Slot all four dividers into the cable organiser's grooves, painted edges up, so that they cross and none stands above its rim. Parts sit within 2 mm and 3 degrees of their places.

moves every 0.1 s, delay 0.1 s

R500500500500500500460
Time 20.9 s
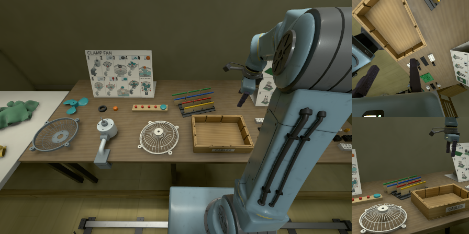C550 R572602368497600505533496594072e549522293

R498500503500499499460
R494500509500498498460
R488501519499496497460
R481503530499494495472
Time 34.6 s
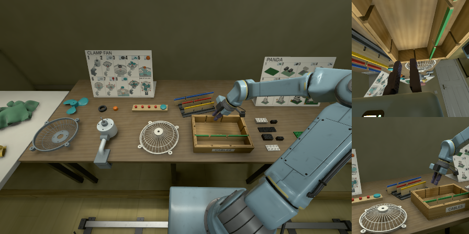C550 R550642368458591498510502400019e606552309

R479500555503492501500
R479501554503493500500
R481504548503494500500
R484505540502495500500
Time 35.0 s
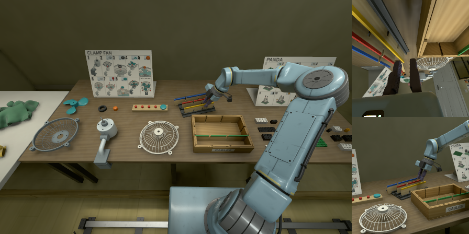C550 R541643392458591497520506402019e598563327

R491505529502496500500
R494504518
R497502507
hold
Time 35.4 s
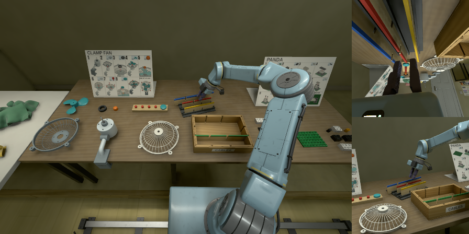C550 R536645405458591496526508404019e591571337

hold
R501500500
hold
hold
R499500503
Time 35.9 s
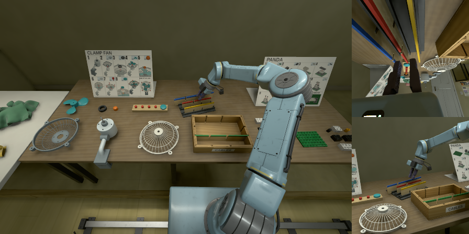C550 R536645405458591497526509404019e591571338

R498502506
R498506510500499500500
R498511512
R498516510
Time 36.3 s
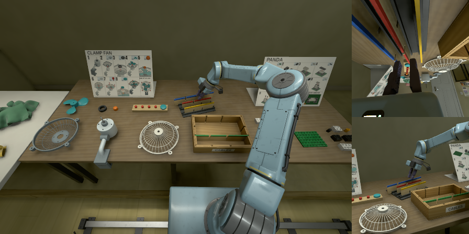C550 R535646408458591497527509404019e589573340

R498519506
R499520502
R500518501
R500513501
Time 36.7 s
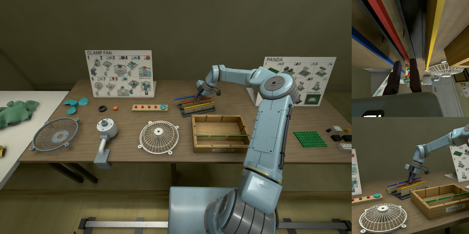C550 R535654411458591496527509404019e588578343

R500507501
hold
R500501500
R500500500500500500481
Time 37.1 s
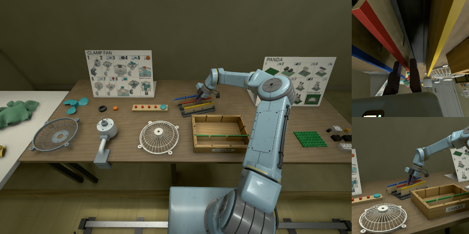C550 R535657411458591496527509404019e588581344

hold
hold
hold
R500501500
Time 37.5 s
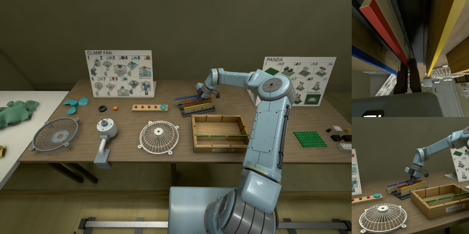C550 R535657411458591496527509404005e588581344

hold
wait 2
R500496500e502500499
R500490500e502498498
R500479500
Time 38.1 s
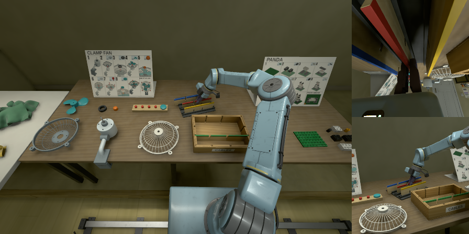C550 R535657411458591497527509404004e589581344

R500470500
R500465499500501500500
R501467497500502501500
R504475492499507500500
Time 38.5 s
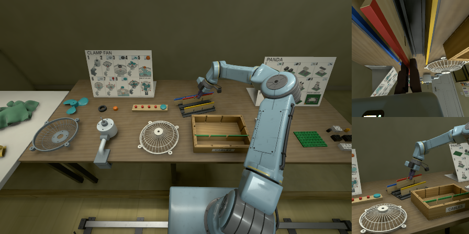C550 R535645411458591497526509404004e588575341

R508485486499514500500
R512492479499521500500
R516498473498527500500
R518500470498531500500
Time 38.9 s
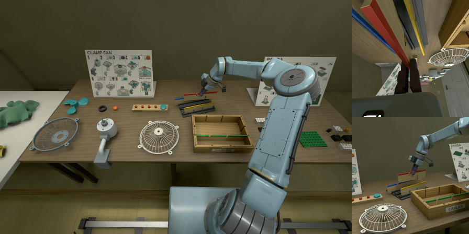C550 R538638405458591504507508401004e592564333

R519500468499532500500
R519500468499532501500
R520501468498533501500
R520500468498533501500
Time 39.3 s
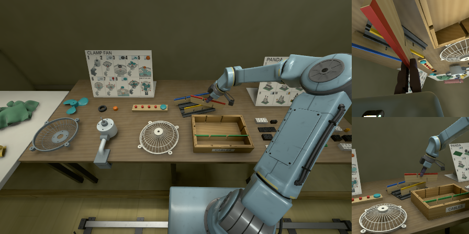C550 R546638392464591522460506409004e593548317

R520500467499532501500
R520500467499532501500
R521500467498533501500
R520501467499532501500
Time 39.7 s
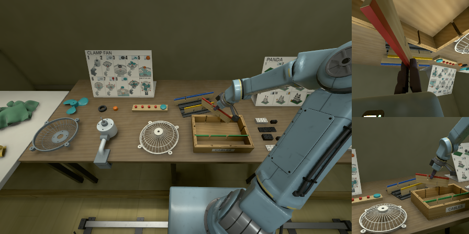C550 R555638377477591535421503439004e583534303

R520502467499532501500
R518506470499529501500
R515509475499525501500
R511509483500518501500
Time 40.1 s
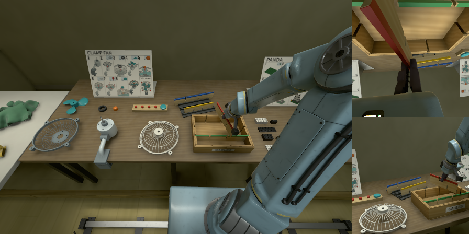C550 R563639363493591541402501482004e569525295

R507506489500511500500
R504504495
hold
R500500500
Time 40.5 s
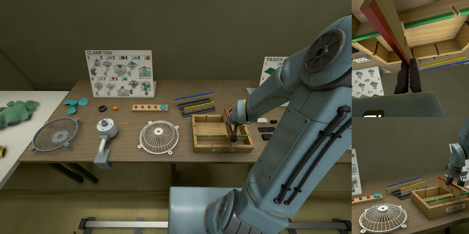C550 R567642357501591542400500501004e564524295

hold
hold
R500502498499500501500
R500504497
R500505498
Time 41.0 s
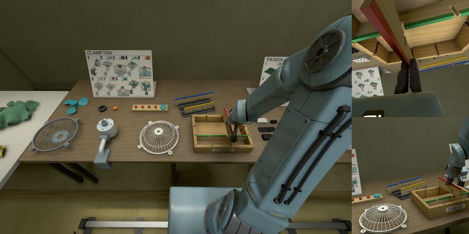C550 R567642357500591541400500501004e564524295

R500505499
R500505500
R500505500
R500506500
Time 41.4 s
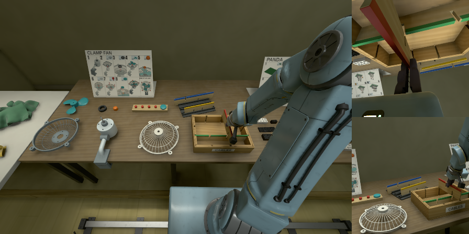C550 R567644356500591541400499501004e565525297

R500506500
R500505500
R500505500
R500505500
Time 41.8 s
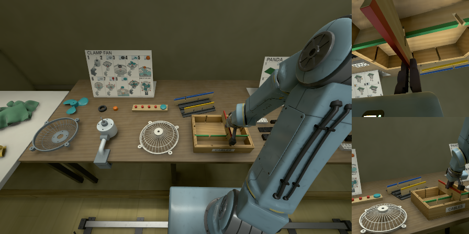C550 R567647356500591541400499501004e566526300

R500505500
R500505500
R500506500
R500506500
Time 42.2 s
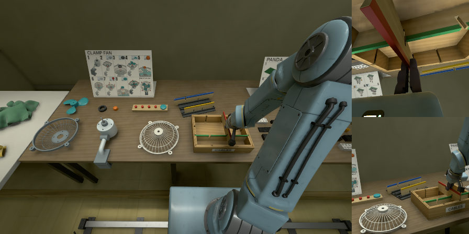C550 R567649357500591541400499501004e566527302

R500505500
R500505500
R500505500
R500505500
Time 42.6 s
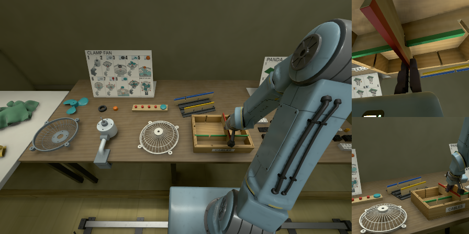C550 R567651356500591541400499501004e566529305

R500505500
R500505500
R500505500
R500506500
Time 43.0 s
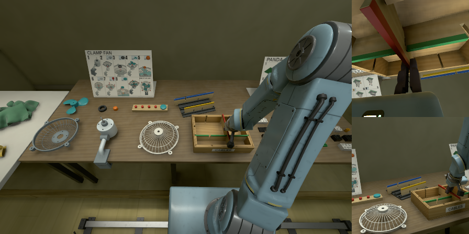C550 R567654356500591541400499501004e567530307

R500506500
R500505500
R500505500
R500505501
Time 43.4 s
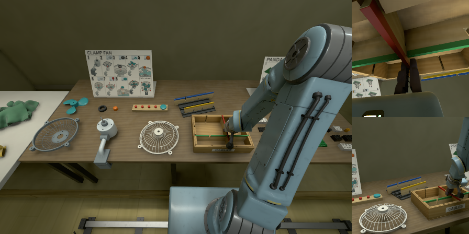C550 R567656356500591541400499501004e567532309

R500504501
R500503501
R500503500
hold
hold
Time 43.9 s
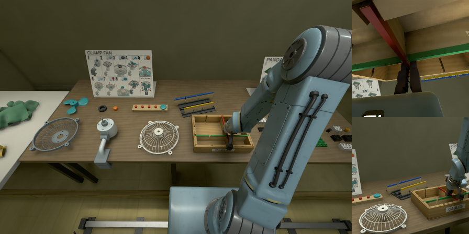C550 R567657356500591541400500501004e568533311

R500500500500500500500
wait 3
R500500500500500500513
hold
hold
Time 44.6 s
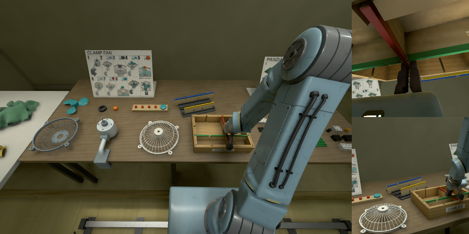C550 R567657356500591541400499501007e568532311

hold
hold
hold
R499500500
R497497501
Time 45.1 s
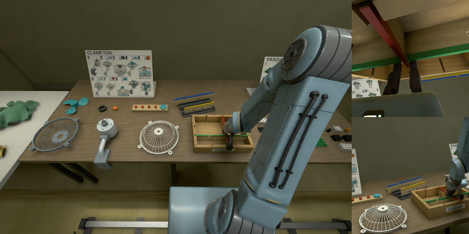C550 R567657356500591541400499501019e568532311

R497485500
R498472501499501500500
R497467506500504501500
R493471513500507501500
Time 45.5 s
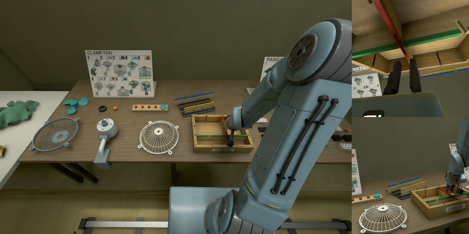C550 R566649357500591541400499502019e565528305

R491482519500509501500
R489492522500511501500
R490497523500512501500
R488498524500512501500
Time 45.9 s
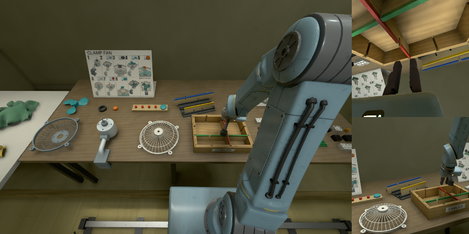C550 R562642365505591540401498517019e555525301

R487499527500514501500
R486500530501515501500e464511518
R484500531501516500500e466513518
R482500538501520501500
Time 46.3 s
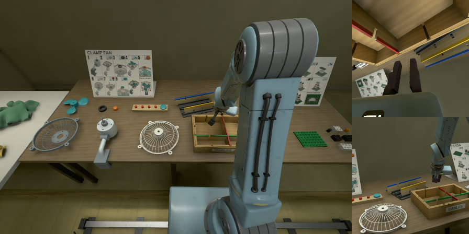C550 R556642377512591539407496537019e541529308

R477500548501526501500
R474501553501528501500
R474500552501527501500
R476500549501526501500e463540527
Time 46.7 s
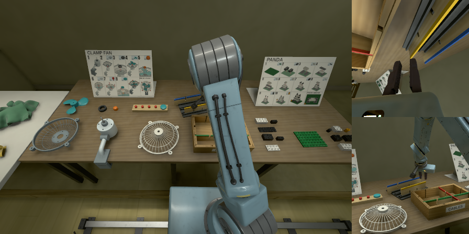C550 R547642398525591533428495569019e521540319

R476501547502525501500
R478503544502523501500
R480505541501521500500
R484506534501518500500
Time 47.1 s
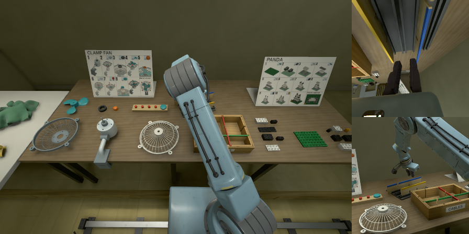C550 R537642418535591524458492591019e507559331

R489505522501512500500
R495502511501506501500
R498501505
hold
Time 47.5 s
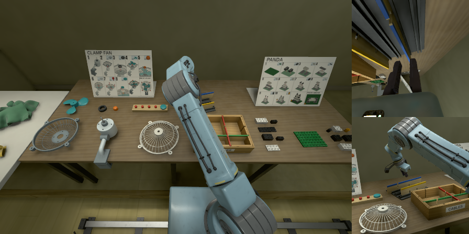C550 R532644427539590519474491596019e505573339

hold
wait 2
R501502499
R501506498
R501511498
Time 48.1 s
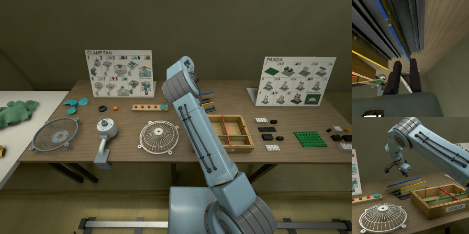C550 R532645427538590519473491596019e505573340

R501517499
R501521499
R501521499
R500518497
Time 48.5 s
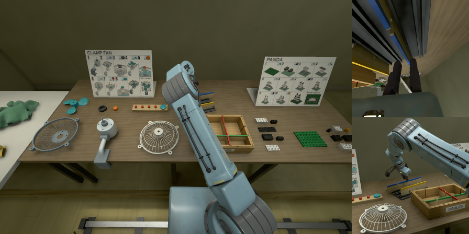C550 R533652426538590519473491596019e504575341

R501513495
R501508493
R501503495
hold
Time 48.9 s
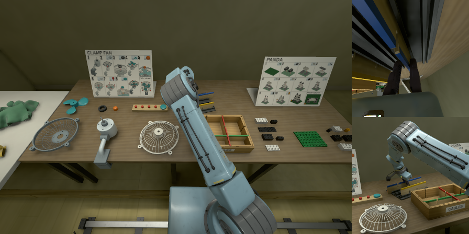C550 R533658424538590519473491596019e503577341

hold
R501500500500500499481
hold
hold
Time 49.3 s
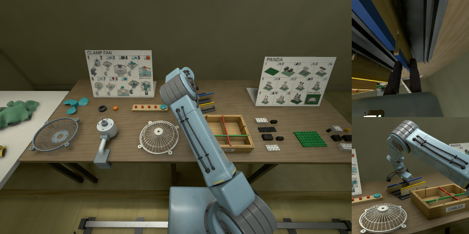C550 R534658424539590519473491596015e503577340

hold
hold
hold
hold
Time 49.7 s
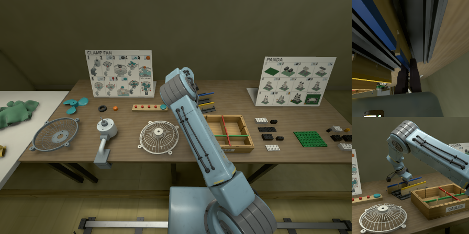C550 R534658424539590519473491596004e503577340

hold
R500496500
R500490500
R500481500
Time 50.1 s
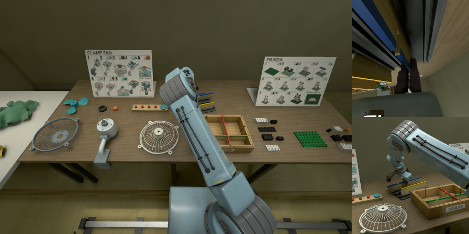C550 R534657423539590519473491596004e503577340

R500473500
R500467499
R501466497500501500500
R504474490500502500500
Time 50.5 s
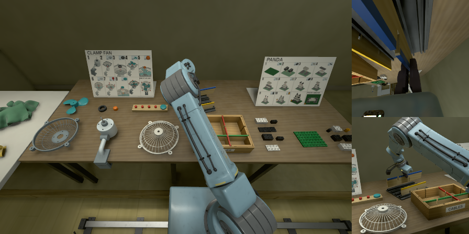C550 R534644423539590519473491596004e504571338

R509482481499503500500
R514491469498504500500
R520497459498505500500
R522500451498506499500
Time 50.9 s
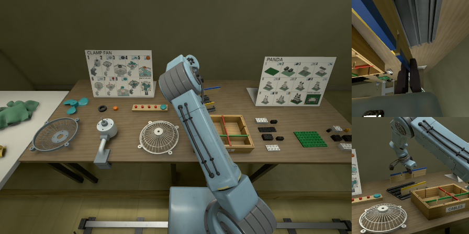C550 R538638413540590516478493597004e504562332

R524500448497507499500
R524500447497508500500
R525501446497508500500
R525502445497507499500
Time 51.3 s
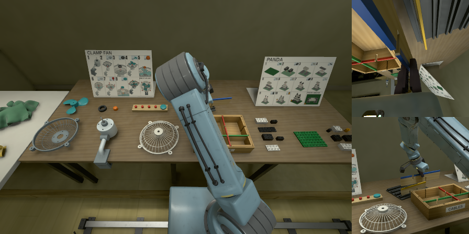C550 R549638390541591509488496599004e504550321

R523503447498507499500
R521506453498507500500
R518509460498506500500
R513509473498504500500
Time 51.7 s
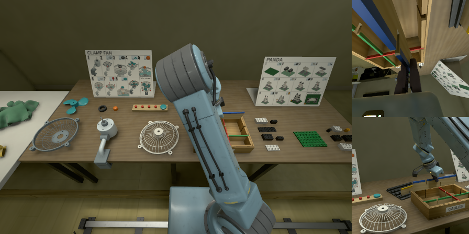C550 R558640368542591502498499600004e505542313

R507506484
R503503493
hold
hold
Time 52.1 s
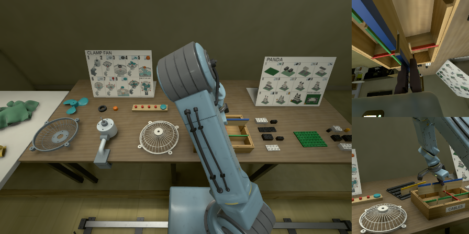C550 R561642362542591500500500600004e506541311

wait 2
R502502501500501499500
R503504501
R502505501
R500505500
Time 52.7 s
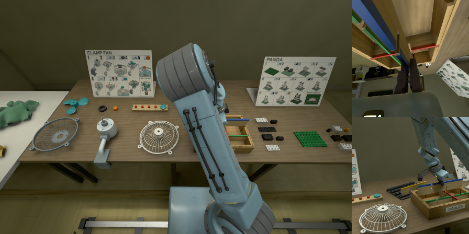C550 R562643362543590500501500600004e506542312

R499505500
R500505500
R500505500
R500505500
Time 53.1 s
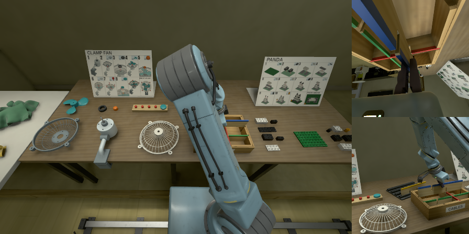C550 R562645362543590500501500600004e505543314

R500505500
R500505500
R500505500
R500505500
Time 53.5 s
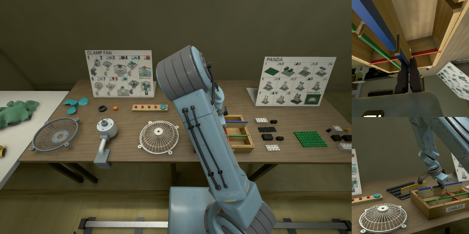C550 R561647362543590500501500600004e505544315

R500505500
R500506500
R500506500
R500505500
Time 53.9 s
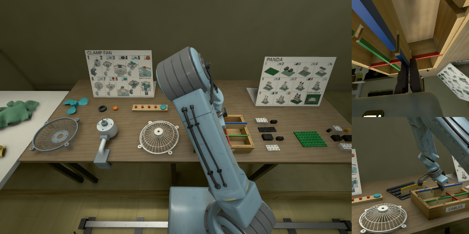C550 R562650362543590500501500600004e505545317

R500505500
R500505500
R500505500
R500505500
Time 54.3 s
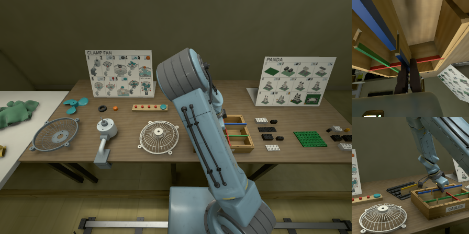C550 R562652362543590500501500600004e505547318

R500505500
R500505500
R500505500
R500505500
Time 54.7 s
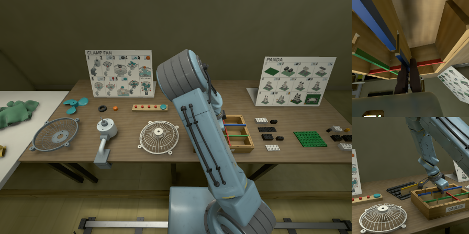C550 R562654362543590500501500600004e505548319

R500505500
R500505500
R500505500
R500504500
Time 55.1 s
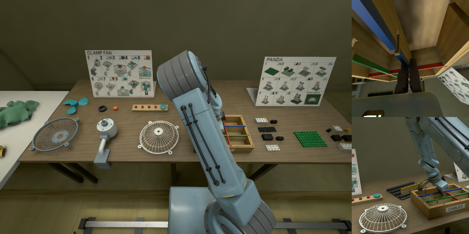C550 R562657362543590500501500600004e505549321

R500503500
R500502500
hold
hold
R500500500
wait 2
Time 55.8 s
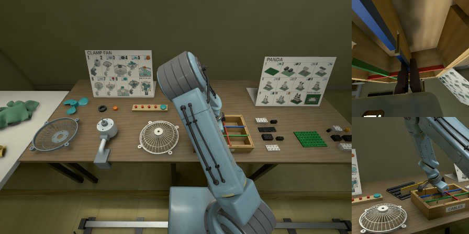C550 R562658362543590500501500600004e505550322

hold
R500500500500500500513
hold
hold
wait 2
